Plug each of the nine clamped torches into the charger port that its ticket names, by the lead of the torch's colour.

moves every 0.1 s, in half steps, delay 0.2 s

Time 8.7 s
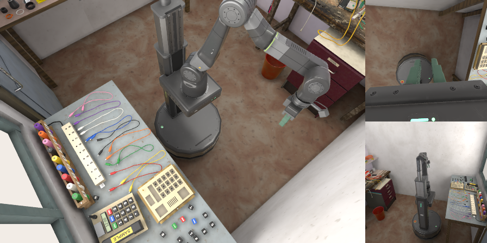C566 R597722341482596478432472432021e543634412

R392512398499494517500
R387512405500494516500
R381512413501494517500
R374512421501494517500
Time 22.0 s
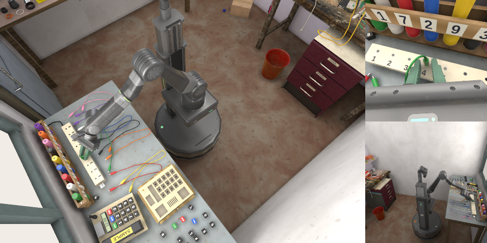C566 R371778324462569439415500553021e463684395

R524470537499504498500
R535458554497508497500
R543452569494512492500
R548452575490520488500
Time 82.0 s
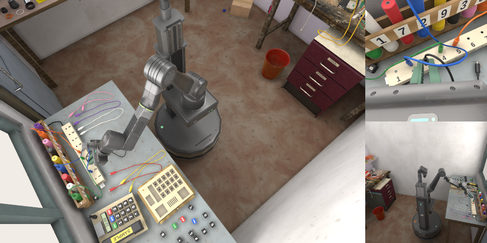C566 R380774317433571478469501595010e476682386

hold
hold
hold
hold
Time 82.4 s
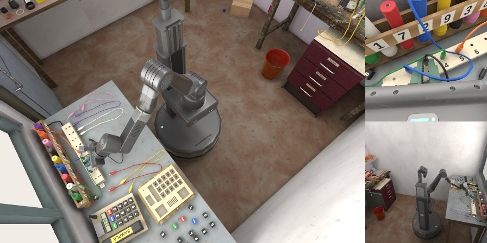C566 R378775316432570478469500595010e472685383

hold
hold
hold
hold
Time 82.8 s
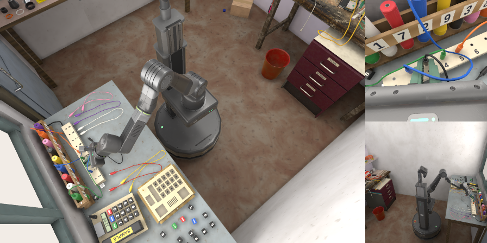C566 R378775316432570478469500595010e472685383

hold
hold
R500500500501496502500
R500502500
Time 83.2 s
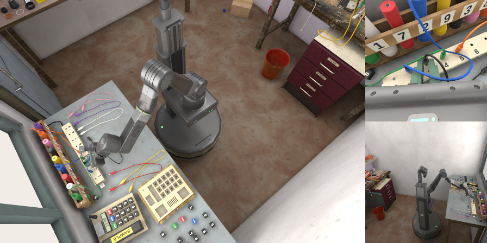C566 R378775316432570478469500595010e472685383

R500508500
R501510502500498500500
R501516502
R501522502
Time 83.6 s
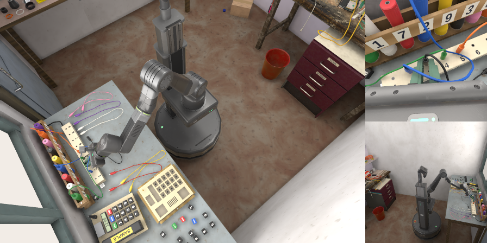C566 R377776316432570477467499594010e472686382

R501528502
R501534502
R501536502
R501534502
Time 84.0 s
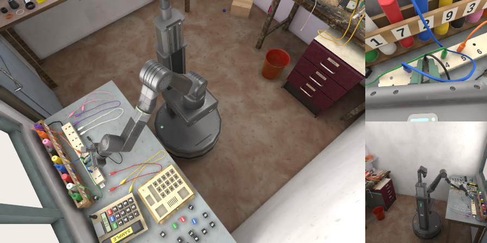C566 R377778316431568476467499594010e470686382

R501522502
R501512502
R501502502
R501494502
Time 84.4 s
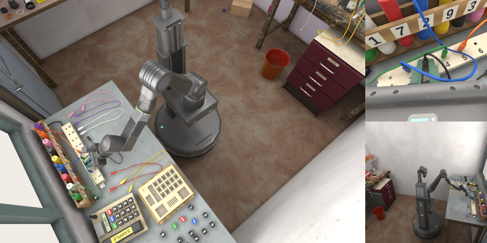C566 R377779316431568476467499594010e470686382

R503492500
hold
hold
R501498502
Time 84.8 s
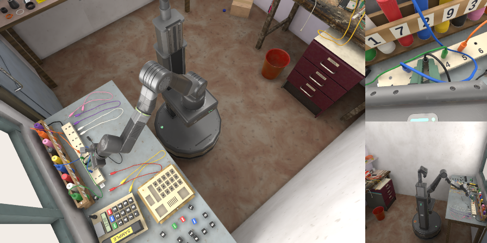C566 R377779316433570477467499594010e471686382

hold
hold
hold
hold
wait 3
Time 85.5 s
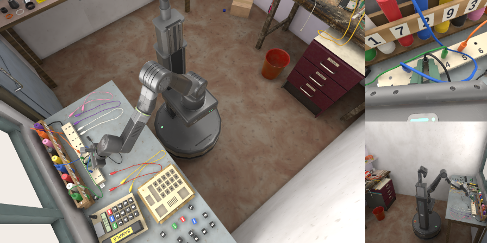C566 R377779316433570477467499594010e471686382

R501498502500500500511
hold
hold
hold
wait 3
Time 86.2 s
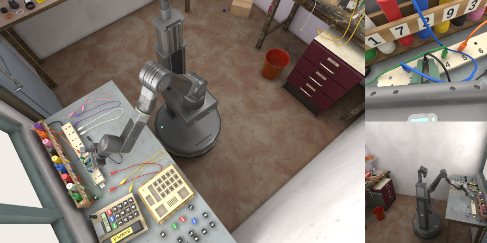C566 R377779316433570477467499594012e471686382

hold
R504498502
R514488504
R529478509501498502500
R551466517504494502500
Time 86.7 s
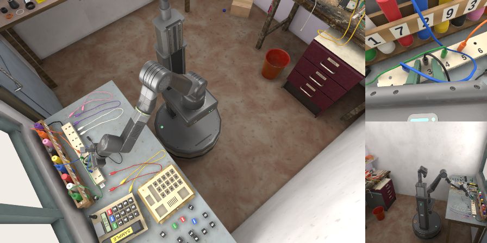C566 R378778316433570477467499594021e472685383

R570456524504490502500
R583450529511484504500
R583454529519478507500
R563466525529474509500
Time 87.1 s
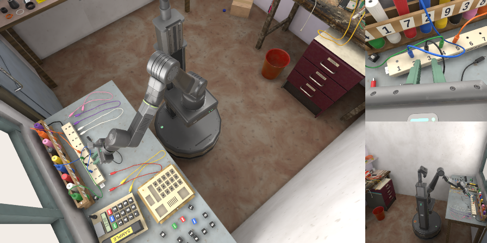C566 R392769321433570475460494591021e482677392

R538482526542470512500
R513496531560464512500
R497500537574458513500
R485506541583456511500
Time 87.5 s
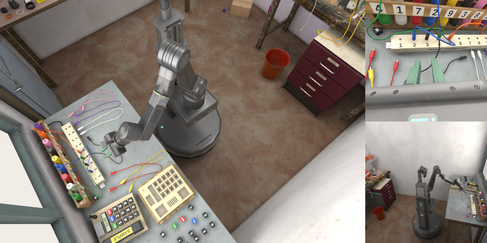C566 R401764326432571480444469577021e489674397

R478510545586454505500
R471512546587454497500
R467512544587456491500
R464516541586456484500
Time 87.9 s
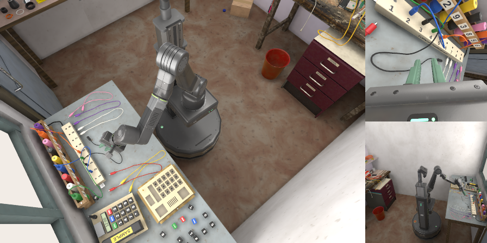C566 R396766336432573505428432513021e486676393

R460520539584458478500
R453526537583460471500
R446532533578462465500
R443538522562468465500
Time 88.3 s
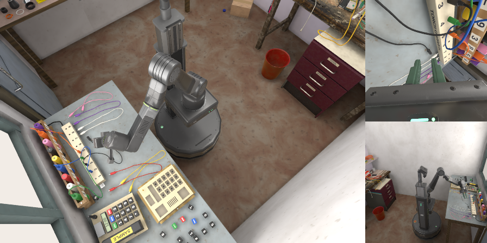C566 R387771345439573531424457451021e477683384

R446540514548476470500
R458530507530486480500
R474518501515494490500
R489506499
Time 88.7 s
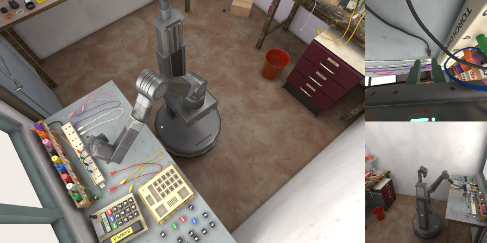C566 R376779348448571548430497429021e465694375

hold
hold
hold
R494502508
R486508517
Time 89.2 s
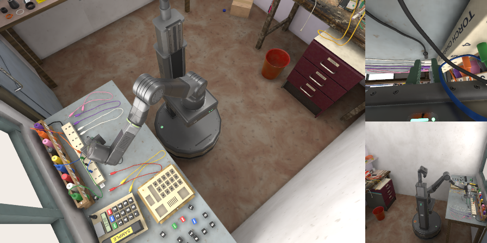C566 R374780348449570549430500428021e463696373

R478520527
R472528529500502500500
R480526523
R492520509
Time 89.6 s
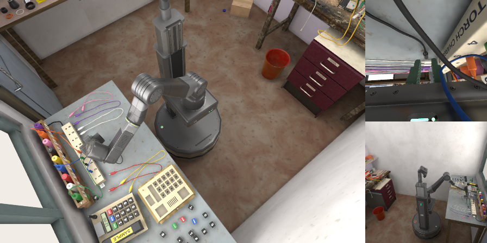C566 R371783351449570549430500428021e461696374

R500510503
R501504502
hold
hold
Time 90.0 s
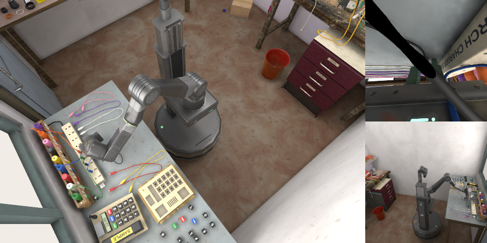C566 R368787354449570550430500429021e458699374

R503498500500500500479
hold
hold
hold
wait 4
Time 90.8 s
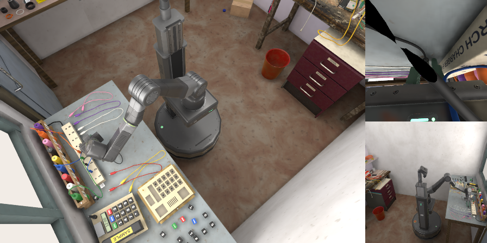C566 R368787354450571550430500429017e458698374

hold
hold
R501486502496500501500
R503468503490504503500
R509442508474512506500
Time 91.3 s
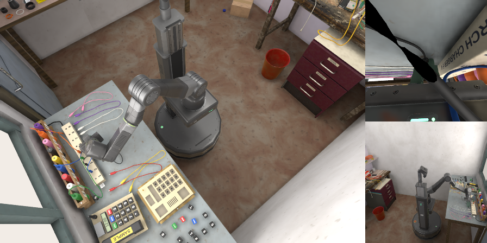C566 R368787354449571549430499429010e459698375

R513426510457522508500
R512418511440534507500
R504424505429542506500
R492432494420548505500
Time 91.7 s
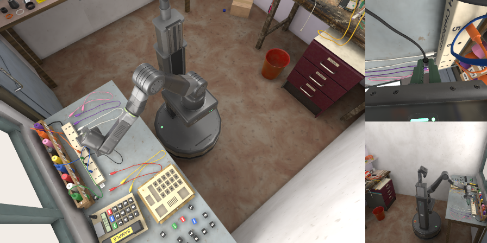C566 R370774356451579537422480441010e463690382

R481438484418552502500
R472444479416552498500
R468446475417552495500
R460450468417552492500
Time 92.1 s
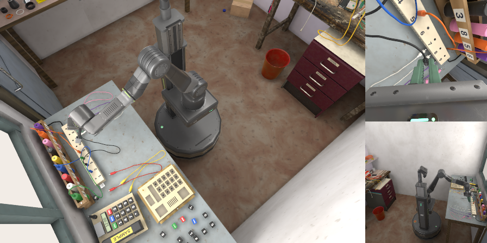C566 R366759353457590497410457502010e469680397

R452452459420552489500
R438464445426544487500
R427478433436534489500
R426496429454522492500
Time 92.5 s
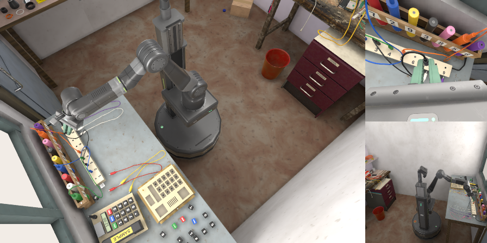C566 R357749346456583465417477552010e467679402

R433508434472512498500
R454514452484506500500
R475512471493502501500
R491506487
